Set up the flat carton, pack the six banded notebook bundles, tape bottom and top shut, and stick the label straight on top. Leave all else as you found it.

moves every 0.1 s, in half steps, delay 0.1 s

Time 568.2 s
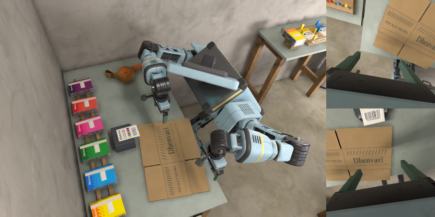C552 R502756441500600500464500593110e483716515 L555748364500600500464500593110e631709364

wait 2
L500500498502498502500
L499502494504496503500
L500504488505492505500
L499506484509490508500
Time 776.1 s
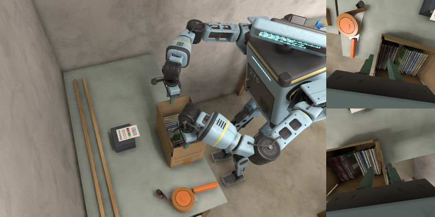C552 R513747454501600500470500595039e544692524 L528747391500600500470500595040e598707361

R510532469e505510474 L492532531515500505500
R517520456 L486516548531500510514
R516514450 L484510552542500514500
R515520452 L484516550548500515503
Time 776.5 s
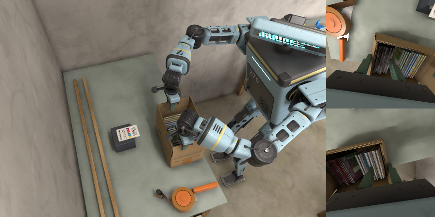C552 R515752448500600500470500595039e544693519 L526753397496599511470488595055e598711361

R515526452498498500500 L488524542552500514500
R515530454 L492530531552500514485e536554481
R515534456 L497538514552500516500e545556478
R514538460 L502540500548500515465e546560483
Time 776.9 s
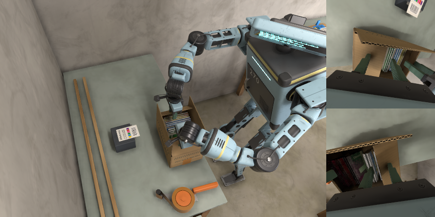C552 R518758438500600501470499595040e547698508 L523758405485586548474449582044e606724357

R513546466498500500500 L506552489537500511500
R509548473498500500525 L507556487523502507500
R509522477 L506536491
R509498475498500500540 L505518493502500500500
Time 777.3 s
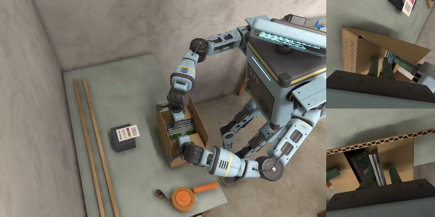C552 R520766432500600501470499595039e549702503 L524766403479571567479430568013e612732356

R507494475500500500540
R508500471500500500540
R508504471500500500528
R507504473
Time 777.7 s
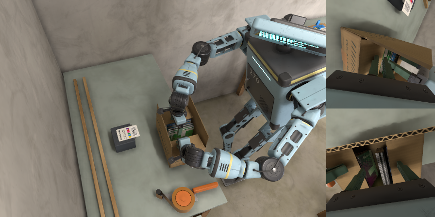C552 R522765426500600500470500595103e553703495 L524766403477569568480428566012e613733356

R505510483
R504516491 L506508491498502500503
R499514496 L512480470500512512503
L521450447503524527540
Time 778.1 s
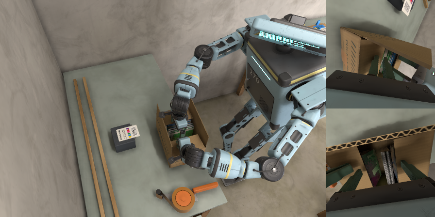C552 R523767423500600501470499595110e554704493 L524766403477569569481428566014e613733355

L529434447505532538540
R500502498 L533438468506534542540
L536452491508534542540
L540462504508532540530
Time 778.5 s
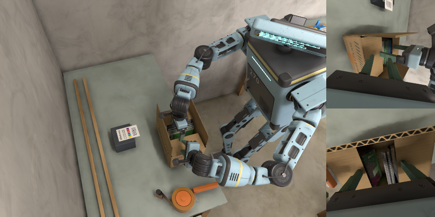C552 R523767423499600500470500595110e554704493 L531753394475559577518425564051e621733349

L543466510508532540500
L544466513510534543500
L544468513510534543500e526510493
L544468513508532540500
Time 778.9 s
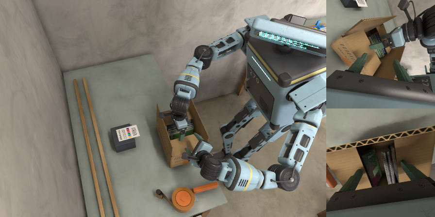C552 R523767423500600500470500595110e554704493 L540745396479546586555433549074e628736347

L544468513508532540500
L546470513508534540500
L546472513508534542500
L550474516510532543500
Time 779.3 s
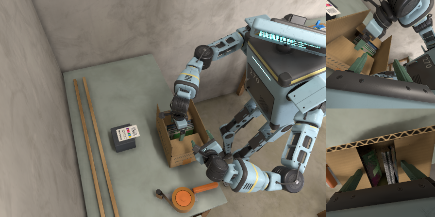C552 R523767423500600500470500595110e554704493 L549739398486537592580449532074e631738346

L554486525510532541500
L563496533508534540500
L569510544508534542500
L572522549508532540500e533530508
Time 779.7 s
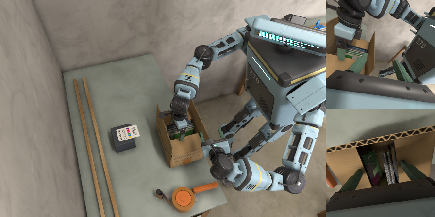C552 R523767423500600500470500595110e554704493 L563736404501528596598481504074e637744348

L556536537506524530500
L529540520503514517500
L489530502
L458518488
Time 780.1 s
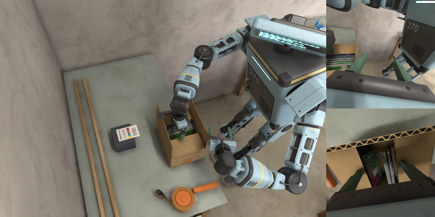C552 R523767423499600500470500595110e554704493 L572743411511525596599500489074e640749350

L443516481500500500500
L441526480
L443534481
L447540481496496497500
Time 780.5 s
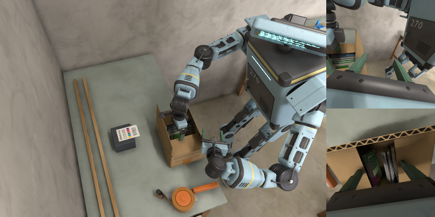C552 R523767423499600500470500595110e554704493 L561747408511524596599502488074e629748355

L456544483492490500500
L468548486487480504500
L480548488479472512500
L490550490476466520500
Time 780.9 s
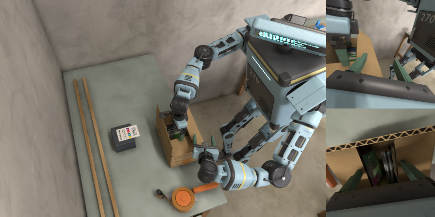C552 R523767423500600500470500595110e554704493 L553755406502530595600505497074e630750356

L495552493475464524500e574510474
L498552491475462524486
L502552492475464524500
L505548497479468522500
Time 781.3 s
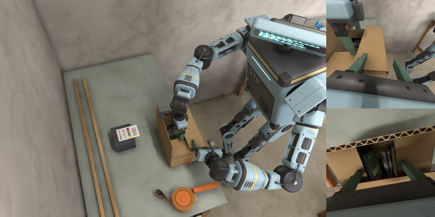C552 R523768423499600500470500595110e554704493 L552765405471543585595525519062e646752351

L504534499487480514500
hold
hold
L505524495498498489500
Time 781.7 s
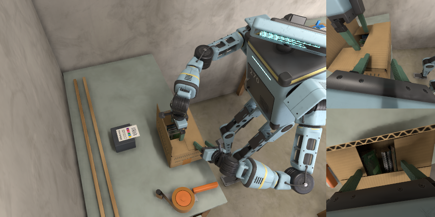C552 R523767423499600500470500595110e554704493 L552767405456544578588538528061e652753351

hold
hold
R496460499497498507460e488466520 L505520495
R493414497492496519500e479436537 L505516495
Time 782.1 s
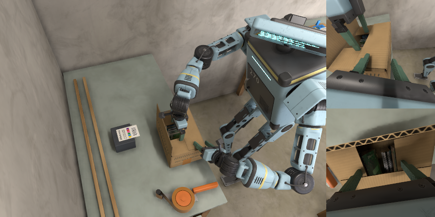C552 R523767423499600499470500595110e554705493 L552767405456544578588538528061e652753351

R485388491489494526500e482424539
R483398484488492528500e491438525
R465418462485490536500e502452509 L505516495
R448446441479488545500e508468491
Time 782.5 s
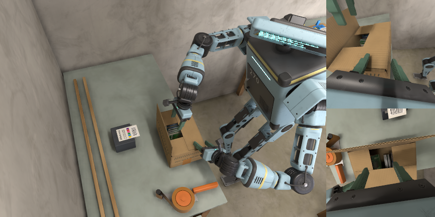C552 R520745420479597490464502593070e551691500 L552767405456544578588537528061e652753351

R439470427478488549500
R436480422478488551500
R439496429479488547500
R445510438481488543500
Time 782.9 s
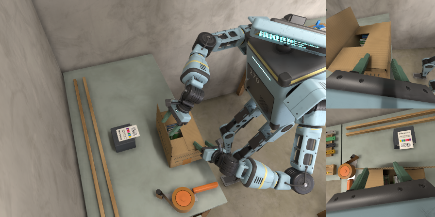C552 R505738404445579471455502589070e554689494 L552767405456544578588537528061e652753351

R459528459486492532500
R477540481490494522500e499526496
R510530500491496517500e491504517
R541510510491496513500e484486529
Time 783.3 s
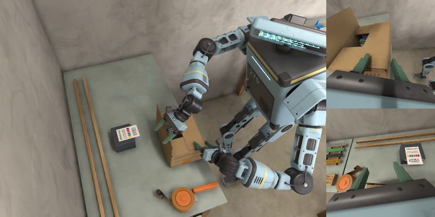C552 R501744399433564462450500587070e554693493 L552767405456544578588537528061e652753351

R554498515494492511500e483480533
R556504515497490507500e486486532
R556510515497488506500e486492530
R558518515497488506500e489498526
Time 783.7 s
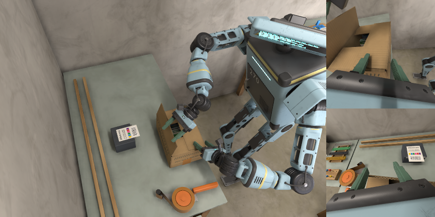C552 R512745402432557455445500584070e551690500 L552767405456544578589537528061e652753351

R557526513495488507500
R551530512494488509500
R551540512492486511500
R546540515492486511500
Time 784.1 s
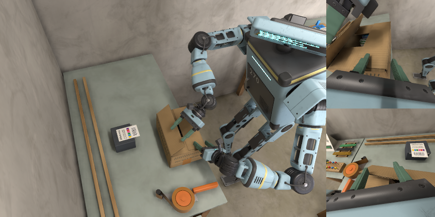C552 R523750405432549446438500579070e548694505 L552767405456545578588537528061e652753351

R535546517492488511500e491536517
R529548520492490511500e493540517
R526554521492492511500e495550517
R521550518490494508500e499550514
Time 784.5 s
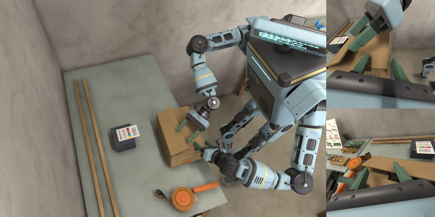C552 R530759409433539437432500573070e547702508 L552767405456544578588537528061e652753351

R512542513495498505500e501538506
R501528504e502522500
R496522497e501514496
R494518497e503510496
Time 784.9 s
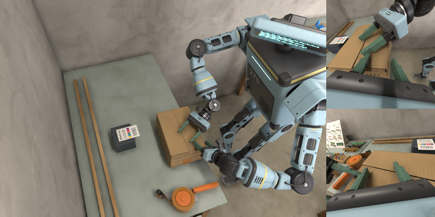C552 R531764411432535435431500572070e547707509 L552767405456545578588537528061e652753351

R496518499e502508498
hold
hold
L512502470
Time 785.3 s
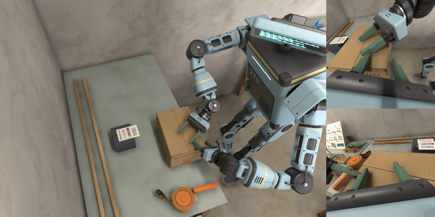C552 R531764410432534435431501572070e547708509 L552767405456545578588537528061e652753351

L519490443
L522478431
L517470434499494496496
L506480436502474490500
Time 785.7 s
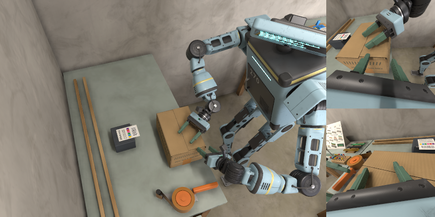C552 R531764410432534435431501572070e547708509 L556763393456547577589535530058e657748346

L499492435507454485500
R498516502 L497500432507444485500
L498500428507440485500
L498500428509440483500
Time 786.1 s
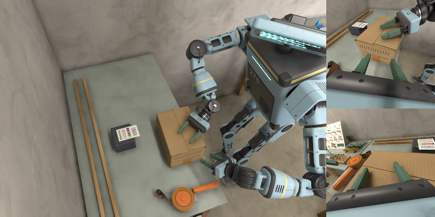C552 R531764410432534435431501572070e547708509 L556762378435550558574523563056e668740341

L497502430509440483500e540442475
L499504433507440483500e529444477
L502506437507442485500e521466488
L502518449507444485500e513512507
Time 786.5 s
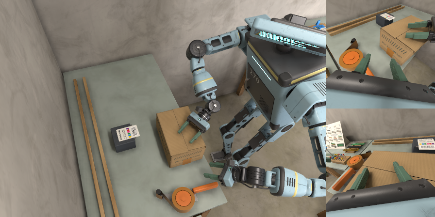C552 R531764410432534435431501572070e547708509 L556763364422556529542511590056e675730337

L501532462509444483500e504550523
L499548473509442483500
L500558482507438483500
L502564488507438483500
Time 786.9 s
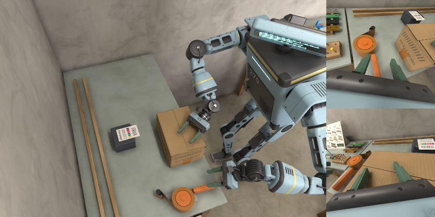C552 R531764410432534435431501572070e547708509 L556772358423564499501503600056e674745345

L502562488507440483500
L501542494504460489500
L500518498
hold
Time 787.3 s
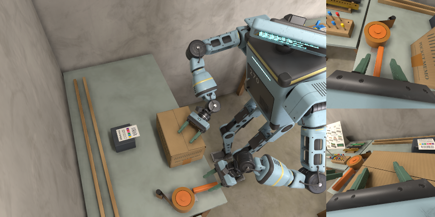C552 R531764410432534435431501572070e547708509 L557780356432570480472500596056e669757353

L500502498500500500500
L498504500
L482520497
L463542491500498500488
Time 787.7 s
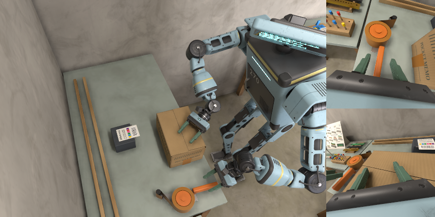C552 R531764410432534435431501572070e547708509 L557781356432570480472500596056e669757354

L456550487
L459548490
L471538492
L483530495
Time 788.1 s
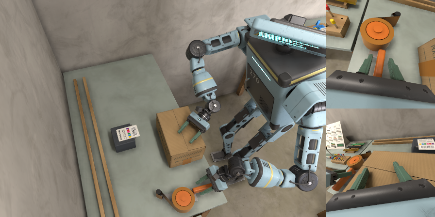C552 R531764410432534435431501572070e547708509 L547792354432570480471500596044e661762358

L487524495
L487522495498500498460
L490516498500500498460
L496508499500500500461
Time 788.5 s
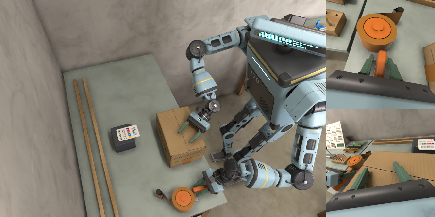C552 R531764410432534435431501572070e547708509 L545796353432571480471500596024e659763360

hold
hold
hold
L504458499496504499500
L506412501492508498500
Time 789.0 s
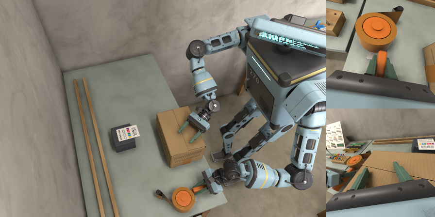C552 R531764410432534435431501572070e547708509 L545796353433571480472500596022e659762359

L500380502489512502500
L498382510487516502500
L490384518484520501500
L480388527480524500500
